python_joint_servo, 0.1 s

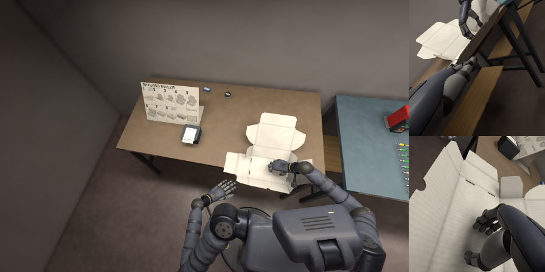R joints 34 32 -58 107 56 -64 -18, 426 -32 858, 0 -2 -100, 27 96 -2, 44, tips 15 18 124, 21 75 125, 4 77 125, -13 77 122, -28 78 109. L joints -55 20 23 125 86 -49 -78, 227 266 823, 23 -21 -95, -69 66 -31, 28, tips 55 -104 75, 26 -140 101, 5 -154 102, -18 -142 101, -40 -123 85. Torso joints 760. Base. Camera 44 220 2022, 42 19 -89, 23 -97 -10
right.servo_j([0.589, 0.560, -1.006, 1.870, 0.977, -1.111, -0.322])
right.gripper.move(0.044)
right.move_thumb(0.015, 0.018, 0.124)
right.move_index(0.021, 0.075, 0.125)
right.move_middle(0.004, 0.077, 0.125)
right.move_ring(-0.013, 0.077, 0.122)
right.move_little(-0.028, 0.078, 0.109)
left.servo_j([-0.955, 0.343, 0.400, 2.182, 1.507, -0.858, -1.360])
left.gripper.move(0.028)
left.move_thumb(0.055, -0.104, 0.075)
left.move_index(0.026, -0.140, 0.101)
left.move_middle(0.005, -0.154, 0.102)
left.move_ring(-0.018, -0.142, 0.101)
left.move_little(-0.040, -0.123, 0.085)
torso.move(0.760)
base.move(0.000, 0.000, 0.000)

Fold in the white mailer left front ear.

right.servo_j([0.590, 0.544, -1.024, 1.840, 0.958, -1.123, -0.320])
right.gripper.move(0.052)
right.move_thumb(0.015, 0.017, 0.124)
right.move_index(0.022, 0.089, 0.126)
right.move_middle(0.004, 0.080, 0.127)
left.servo_j([-0.948, 0.349, 0.399, 2.179, 1.505, -0.862, -1.350])
left.move_index(0.027, -0.144, 0.097)
left.move_middle(0.004, -0.154, 0.101)
left.move_ring(-0.017, -0.145, 0.097)
left.move_little(-0.040, -0.122, 0.085)
torso.move(0.759)
